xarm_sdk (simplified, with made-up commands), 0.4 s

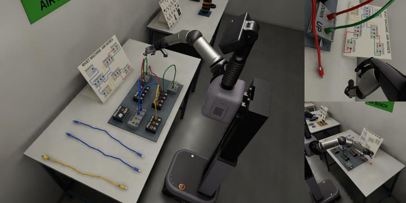R 640 -419 125, 30 -39 -87, 80 59 1, 16, tips 14 19 91, 14 59 92, 6 36 62, -8 34 55. Base. Camera 113 802 1118, 24 -61 -76, -91 -41 4
arm.set_servo_cartesian([640.4, -419.2, 125.0, 179.2, 29.6, 126.1])
arm.set_gripper_position(166)
arm.move_thumb(14.0, 19.4, 90.7)
arm.move_index(14.2, 59.1, 92.0)
arm.move_middle(5.6, 36.2, 62.1)
arm.move_ring(-8.2, 33.7, 55.0)
base.move(0.0, 0.0, 0.0)

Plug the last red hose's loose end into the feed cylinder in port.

arm.set_servo_cartesian([632.4, -419.1, 69.9, 179.6, 27.4, 120.2])
arm.set_gripper_position(164)
arm.move_thumb(14.3, 19.3, 90.8)
arm.move_index(14.3, 58.6, 92.0)
arm.move_middle(5.6, 36.2, 61.8)
arm.move_ring(-8.2, 33.6, 54.9)
base.move(0.0, -0.1, 0.0)
